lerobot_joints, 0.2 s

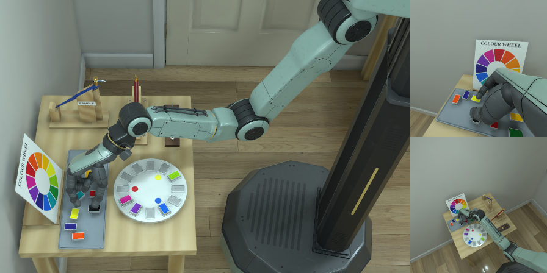R joints -29 26 90 13 -70 33, 649 418 54, -9 55 -83, 99 14 -1, 13, tips 20 34 149, 21 79 150, 8 52 89, -13 48 79. Torso joints 550. Camera 279 1141 1460, 6 -58 -81, -98 -18 6
{"j1.pos": -28.8, "j2.pos": 26.2, "j3.pos": 90.4, "j4.pos": 12.7, "j5.pos": -70.3, "j6.pos": 33.1, "grip.pos": 11, "thumb_x.pos": 19.7, "thumb_y.pos": 33.8, "thumb_z.pos": 148.8, "index_x.pos": 20.5, "index_y.pos": 78.7, "index_z.pos": 150.5, "middle_x.pos": 7.9, "middle_y.pos": 52.4, "middle_z.pos": 89.1, "ring_x.pos": -13.4, "ring_y.pos": 48.5, "ring_z.pos": 79.3, "t1.pos": 550.2}

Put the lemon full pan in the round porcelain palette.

{"j1.pos": -29.8, "j2.pos": 27.3, "j3.pos": 87.5, "j4.pos": 8.2, "j5.pos": -67.0, "j6.pos": 38.4, "grip.pos": 11, "thumb_x.pos": 19.8, "thumb_y.pos": 33.1, "thumb_z.pos": 148.8, "index_x.pos": 20.0, "index_y.pos": 78.5, "index_z.pos": 150.4, "middle_x.pos": 7.9, "middle_y.pos": 51.9, "middle_z.pos": 88.7, "ring_x.pos": -13.4, "ring_y.pos": 48.5, "ring_z.pos": 79.4, "t1.pos": 550.2}
